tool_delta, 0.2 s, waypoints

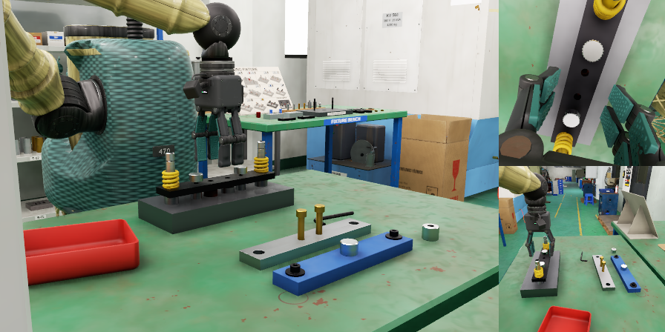R -58 164 939, 0 100 0, -63 0 78, 64. Base. Camera 1125, 0 19 98, 100 0 0

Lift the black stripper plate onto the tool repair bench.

R500499513500500499500 B500500500
